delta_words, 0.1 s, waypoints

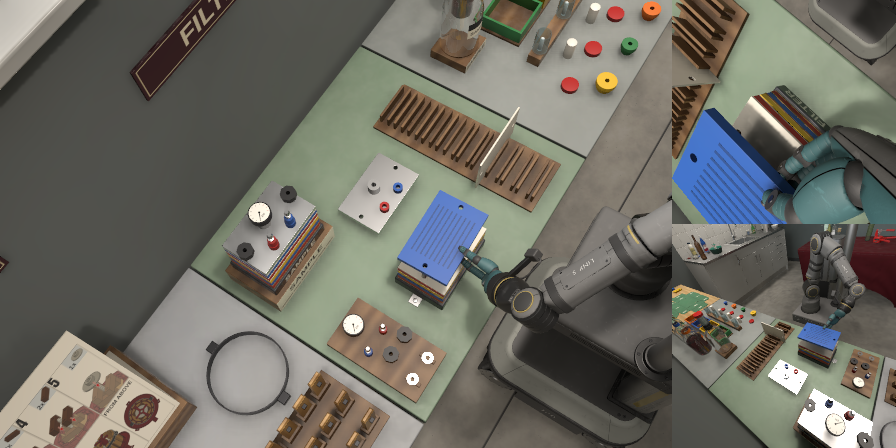R 138 1270 465, -70 8 71, 20 98 9, 6, tips 16 36 102, 17 56 107, 3 54 104. Base. Camera 2215, -8 92 39, 100 8 0

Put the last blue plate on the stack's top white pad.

R down 14 tipaway 0 close 6t500515492i500489497m500494498 B500500500
